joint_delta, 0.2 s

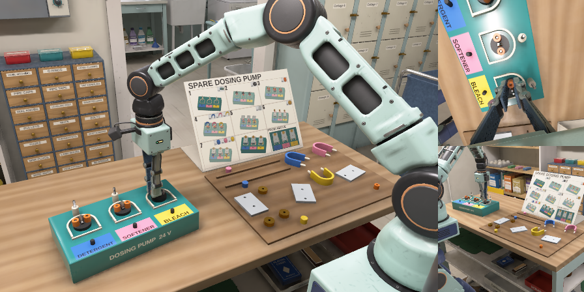R joints -15 49 22 77 -20 58 -57, 553 283 101, 0 0 -100, 99 14 0, 14. Torso joints 344. Base. Camera -208 512 635, 78 -43 -46, -47 -88 3

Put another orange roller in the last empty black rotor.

R499505498502498493501486
